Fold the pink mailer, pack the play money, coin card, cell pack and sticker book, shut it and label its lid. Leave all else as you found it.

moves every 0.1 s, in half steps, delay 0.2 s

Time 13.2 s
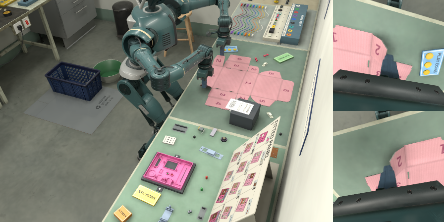C542 R534759585501600503541496591000e482704529 L566759652499600496541504591000e573702727

R519500547513500494500 L478500454490500505500
R519512543512500496500 L479512457488500504500
R518522540510500495500 L482522460488500504500
R514528533 L486530467492500504500
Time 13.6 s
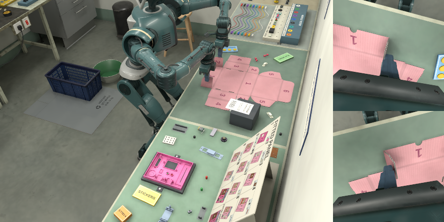C542 R539758596505599512541487591000e488706532 L561759641495599489541512591000e575704721

R511530523503500499500 L489532477
R507530515 L493530485
R505528510 L495528490
R502522505 L498522495
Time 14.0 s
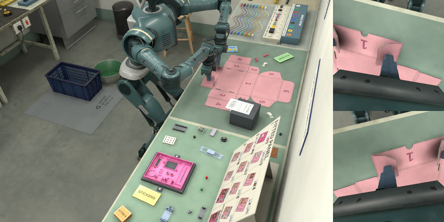C542 R542765602507599515540483590000e492709535 L558765634493599484540517590000e575708716

R501516503 L501516498
hold
R499510502 L500508500499500502500
R494510504 L495508502
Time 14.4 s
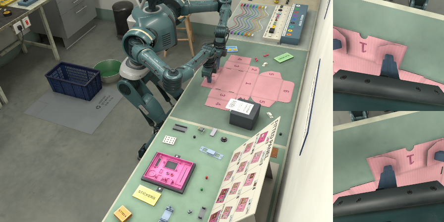C542 R542768603507599515540483590000e493711535 L558768633494599484540517590000e575709715

R487510506 L487508506
R480510510502500501500 L480508508
R480510510e495496496 L480508508
Re497498497 L487508506
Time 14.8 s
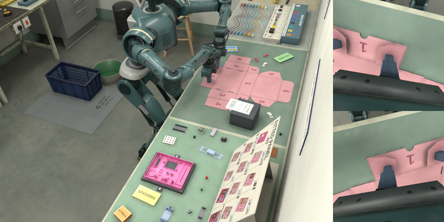C542 R541768604508599515540483590000e492711535 L557768634493598484540518590000e575710716

hold
hold
R499492491 L502490501
R499476478 L508474501
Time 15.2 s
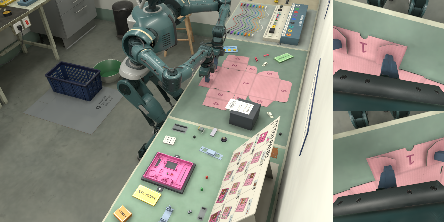C542 R539768604508598516540482590000e492710534 L555768635494598484540518590000e575710717

R497460467497500501500 L517458512503500499500
R487456464495500502500 L517456529505500498500
R482464460492500506500e486486493 L518464540508500496500e495470526
R481476451489500507500 L522476546512502496500
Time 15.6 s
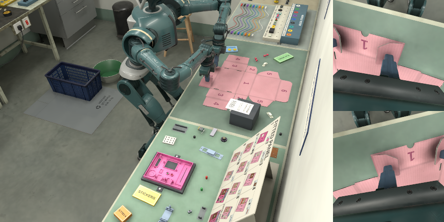C542 R538762599507599515540484590000e488706532 L557762637494599485540516590000e575706719

R494488440488500504500 L539490546513502494500
R510498431488500504500e478478490 L558498540513500494500
R529504419487500506500 L580504533512498496500
R547506409488500504500 L599506525510500495500
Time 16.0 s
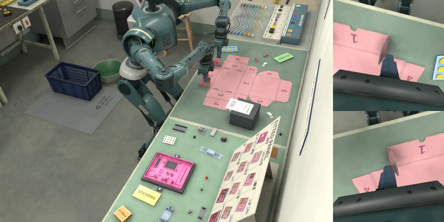C542 R536757588503600507541493591000e482704529 L564758646497600493541507591000e573702725

R570510417 L607510502508500496500
R589510434497500501500 L607510479
R597512443 L608512466
R595514447 L606514465
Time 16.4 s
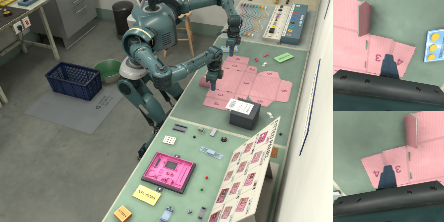C542 R548758569500600501541499591000e486704531 L586759649500600500541500591000e574702721

R585524452e553506531 L592522469e510508442
R568534463 L573532475e505510449
R539538480 L542538483
R513538494 L513538492
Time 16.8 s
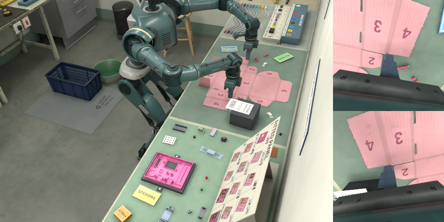C542 R567763558499600501541500591000e497706538 L607763643499600501541500591000e576705709

R504530501 L501530498
R501520503 L498520499
hold
R499506502 L499506497
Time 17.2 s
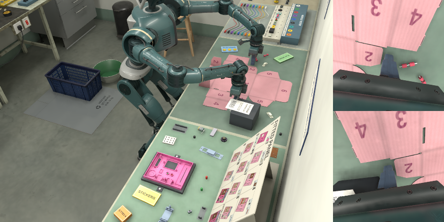C542 R571770556500600500541500591000e498709539 L611770641500600500541500591000e576708707

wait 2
R499502502 L499502497
R501500504 L499498496
R504498508 L497498490
R506498513 L494498487
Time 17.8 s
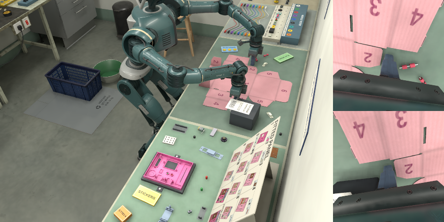C542 R571770556500600500541500591000e498709539 L611770641500600500541499591000e576708707

R504500512 L493500489
R503500510 L495500490
hold
hold
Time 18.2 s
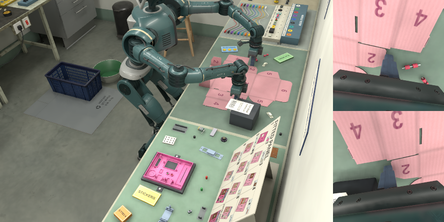C542 R571770558500600500541500591000e499709539 L610770639500600501541499591000e576708706

R504494508 L496494492
R502488507 L496486492
R504480508 L494480492
R505476510 L495478490
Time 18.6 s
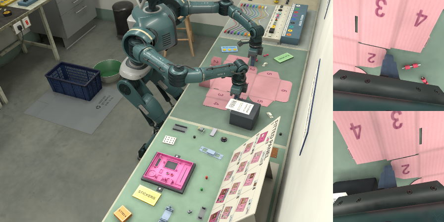C542 R572769558499600499541501591000e499708539 L610769639501600501541499591000e576707705

R505474515 L494476487
R507474517 L493474485
R508474520e507484505 L490472480
R508478520e507482509 L490476481
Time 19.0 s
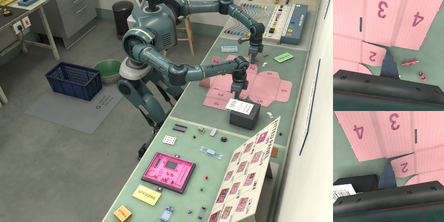C542 R572764559499600499541501591000e500706540 L610764638501600501541499591000e576705705

R501500503 L498500499
R491526482 L508526520
R490540480 L510540520e500510517
R496538488 L505538510
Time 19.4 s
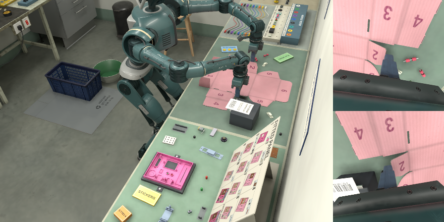C542 R572762560500600500541500591000e499705540 L609762638500600501541499591000e576705705

R500522500 L501520498
R503500510 L495502490
R507478517 L491478484
R511464523 L489464477
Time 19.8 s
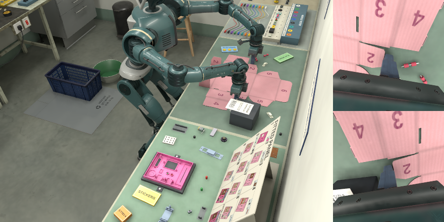C542 R571768558500600500541500591000e499708539 L610768639500600500541500591000e576706705

R515462535505500498500 L484462467495502502500
R519468543508500494500 L481468459490502505500
R522480550510500495500 L478478450489502507500
R524490557512500496500 L475490444489502507500
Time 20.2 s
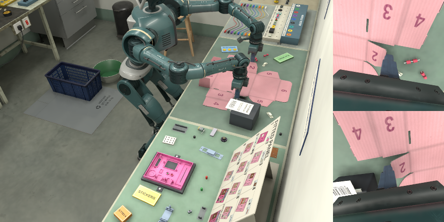C542 R573760562501600501541499591000e501705541 L608761635500600499541501591000e576703703

R522494550512500496500 L478494450490500505500
R521500548510500495500e516500514 L478500454490500505500
R519512543510500495500 L481512457488500504500
R518520538510500495500 L484522460488500504500
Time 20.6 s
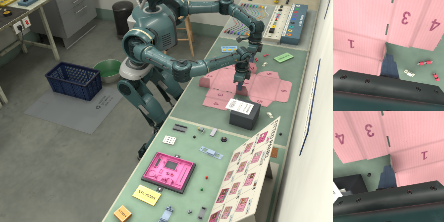C542 R578758574504599509541490591000e506705545 L603758624496599491541510591000e576705697

R514528533508500496500 L486528467
R510532525 L488532474497500501500
R507532515 L493532485
R505528510 L495528490
